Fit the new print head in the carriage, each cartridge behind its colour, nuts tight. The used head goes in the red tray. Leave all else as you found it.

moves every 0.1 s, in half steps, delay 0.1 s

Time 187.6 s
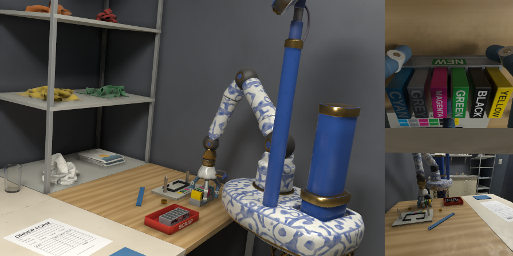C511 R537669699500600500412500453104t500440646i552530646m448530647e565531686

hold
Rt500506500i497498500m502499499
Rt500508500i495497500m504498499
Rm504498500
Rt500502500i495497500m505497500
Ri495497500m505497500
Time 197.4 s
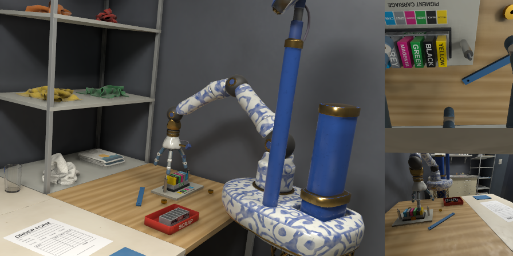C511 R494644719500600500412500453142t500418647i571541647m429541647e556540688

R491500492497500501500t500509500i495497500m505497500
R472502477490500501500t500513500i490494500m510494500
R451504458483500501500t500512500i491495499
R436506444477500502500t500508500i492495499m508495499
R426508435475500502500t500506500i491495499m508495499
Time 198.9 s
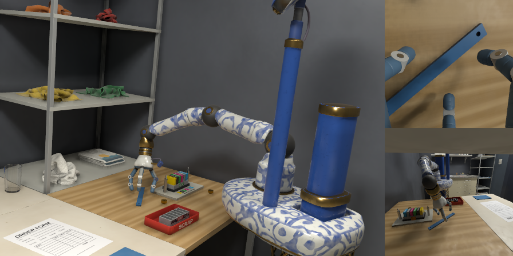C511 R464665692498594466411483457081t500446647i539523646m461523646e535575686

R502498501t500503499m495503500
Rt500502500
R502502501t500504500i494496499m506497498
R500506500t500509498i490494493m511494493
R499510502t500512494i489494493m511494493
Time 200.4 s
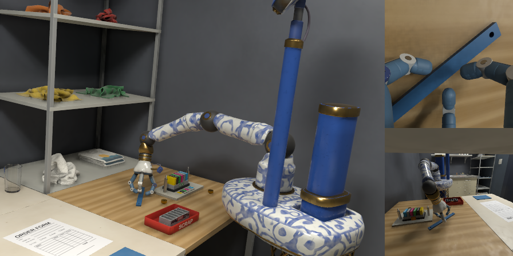C511 R464672693499594466412483455038t500468636i521512632m479512632e534580686

R500520500
R500512500t500502499
hold
R500504500
hold
Rt500500501m499500501
Rt500504501i496497500m503497501
hold
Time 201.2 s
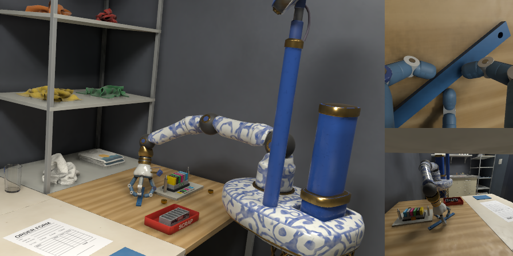C511 R464675694499594466412483455035t500474632i522513633m478513632e533583686

Rt500504501i496497500m504497500
Rt500503501i495498500m504497500
Ri496498500
Rt500498500i499500500m500499500
Rt500500499i498499498m502498498
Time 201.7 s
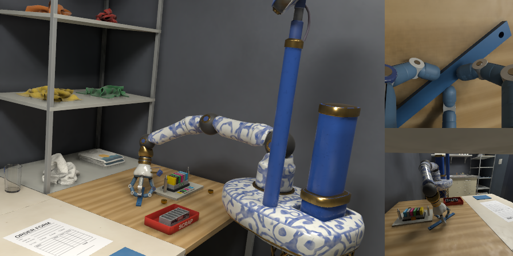C511 R464675694499594466412483455023t500479633i516509633m483511633e533583686

Ri498499498m503497498
R501496498t500502499i497498498m504497498
R501488498t500502500
R500468500m502498499
R500448500
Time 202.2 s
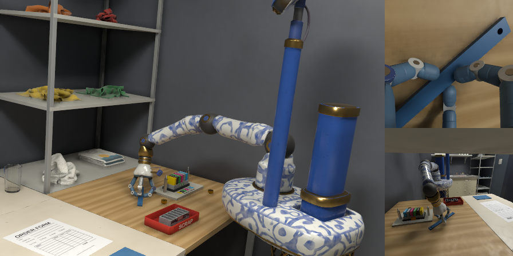C511 R464674693499594466412483455021t500478632i513508631m484510632e534580686

R502424501
R504402505i501500501m501497499
R517398518498506499500e532434514
R540410538498516499500e553432528
R561436559498526499500
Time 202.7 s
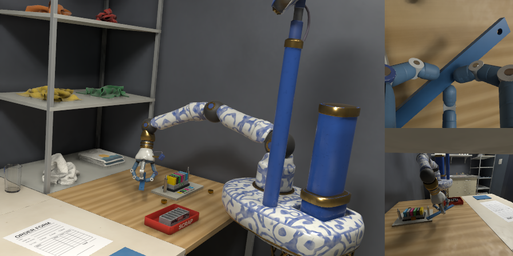C511 R467652696498594466411483458021t500479633i514507631m484510632e541564689

R577464572498534499500
R583484578498538499500i499500499m502497498
R586490580500538500500t500504498i498499499m503496498
R584490579500536500500
R583490578500536500500t500503499i499500500m502496499
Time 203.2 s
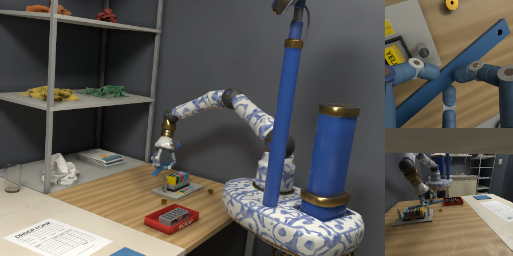C511 R485645713488594468403483485021t500479633i513507631m484510633e557553697

R573494572498532499500
R556500553498526499500
R534506532501516498500
R516510515
R506514506
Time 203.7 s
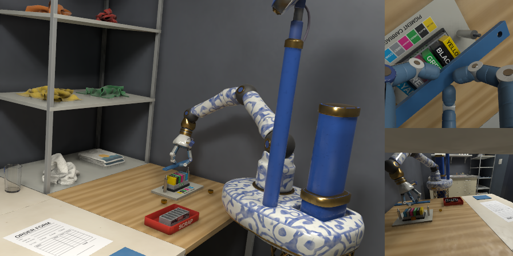C511 R501644729480594471402483510020t500479633i512507631m483510633e570549701

R501516503500500500500
R500516500
R501516498
R501512498
hold
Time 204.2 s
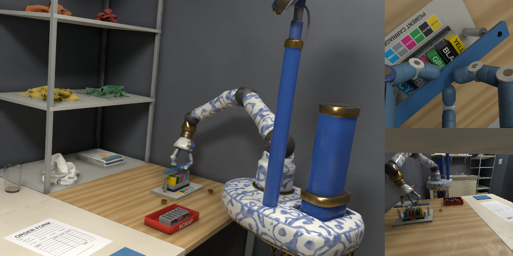C511 R502648730481594472402483511020t500479633i512507631m483510633e569551702

R500500500
hold
hold
R500504500496500502500
R500510500495500504500
R500514500
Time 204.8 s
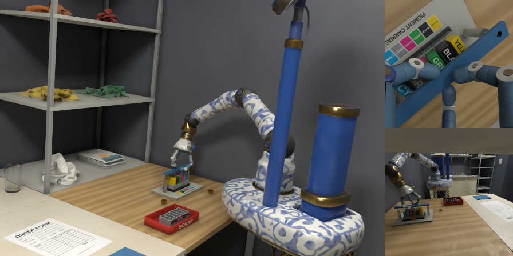C511 R502650729479593470402482511020t500479633i512507631m483510633e570553703

R500514500499500502500
hold
hold
hold
R500506500
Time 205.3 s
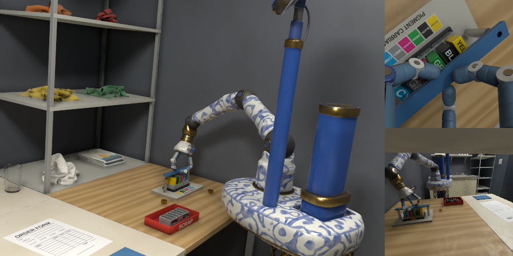C511 R502652729479593469402481511020t500479633i512507631m483510633e570555703

R500514500
R500516500
R500514500
hold
R500502500
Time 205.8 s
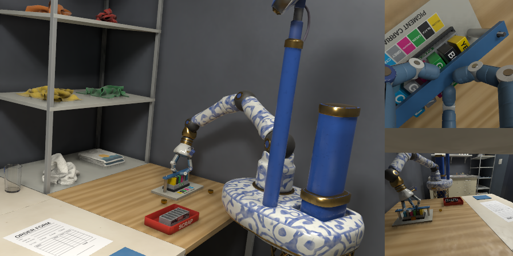C511 R502655730479593469402481511020t500479633i512507631m483510633e569557704

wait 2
Rt500501499m502498499
Rt500499500m501500500
Ri501501500m499500500
Rt500498500i502501500m498501500
Rt500497500i503502500m497501500
Rt500497500i503502500m497502500
Rt500493500i509505501m493504500
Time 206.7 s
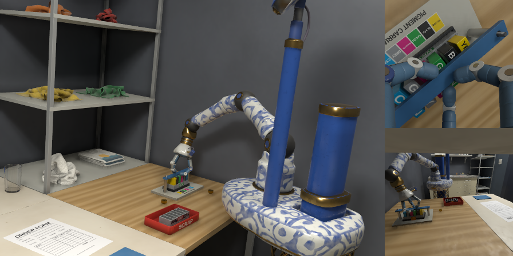C511 R502655730479593469402481511025t500476633i514508631m482511633e569557704

Rt500493501i509505502
Rm494503499
Rt500496500i504502501m495502499
R500490500t500501500m499500500
R499468497t500498501i499499499m503498499
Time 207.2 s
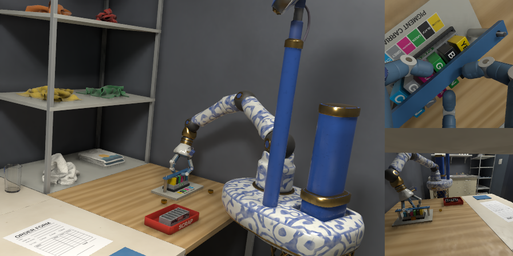C511 R502655730479593469402481511041t500470633i523513632m475515632e569557704

R498458489503488502500t500501500i497498498m506497498
R494464472513466506500t500501499
R489478455519442510500t500503500i502501501m499501501
R485490435527422513500t500502500
R483498424529408514500
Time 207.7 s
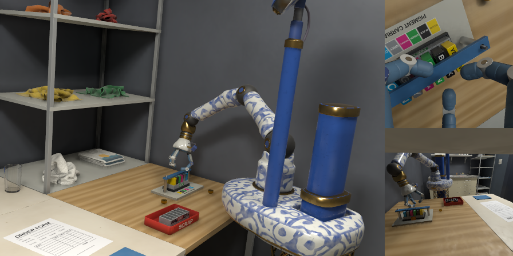C511 R500648723482595473405477480037t500472633i522513632m478513631e570547700

R481498420530402513500e493470478
R482498421527402510500
R482498421526402508500
R482500421524402504500
R484502425523400501500
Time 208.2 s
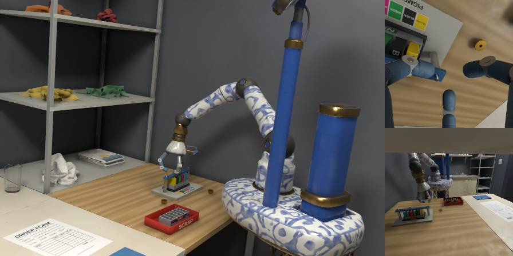C511 R496648705490598485452482414040t500472633i524514633m476514632e567541695

R486510431520400499500
R486518441518400495500
R488536449513420494500
R490558457507456497500
R495570468503484499500
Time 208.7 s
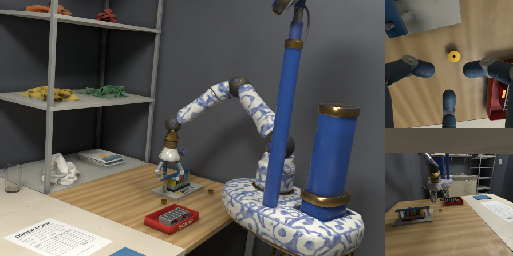C511 R492653687500600499539499408040t500472633i524514633m476514632e556543690

R497566483
R501548496
R502522501
R500504500
hold
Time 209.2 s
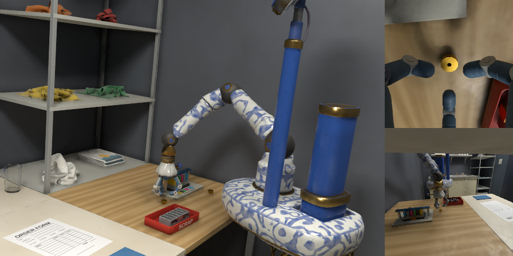C511 R491666684500600500541500409040t500472633i524514633m476514633e551548690

hold
R502516501
R502532501
R502536501
R502530501
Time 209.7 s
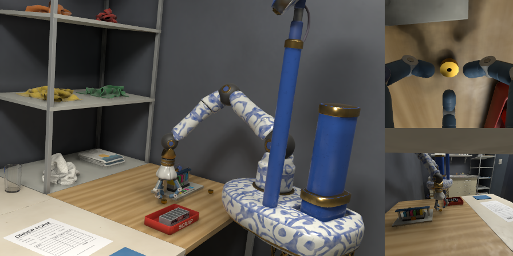C511 R492671684500600500541500409040t500472633i524514633m476514633e549551690

R502526501
R500524500
R500516500
hold
hold
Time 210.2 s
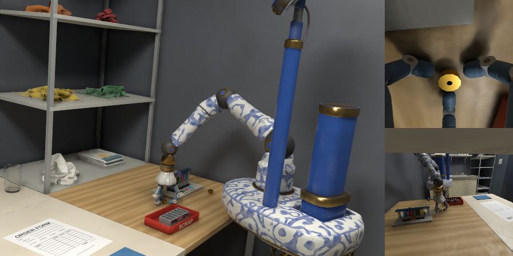C511 R492676684500600500541500409040t500472633i524514633m476514632e547554691

hold
Rt500506500i496498500m504497500
hold
Ri496498500m504497500
Rt500503500i496497500m504498500
Rt500502500i496497500m504498500
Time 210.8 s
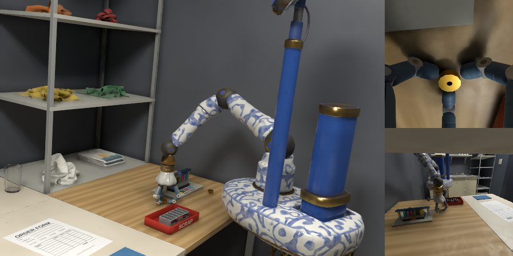C511 R492676684500600500541500409030t500478633i520512633m480511633e548554691

Rt500503500i496497500m504498500
Rt500503500i495498500m504498500
Rt500504500i499500500m501500500
Rt500500499i498499499m502499499
Rt500502498i495497497m505497497
Rt500503497i492495495m508495495
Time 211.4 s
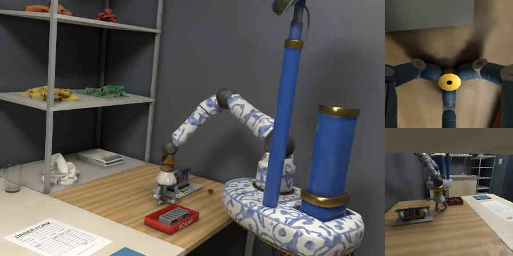C511 R492676684500600500541500409023t500481633i517510633m483510633e548554691

Rt500504497i492496495
R500488500e507496504
R500468500m507497496e515482503
R500444500e521466497
R500422500e529452493
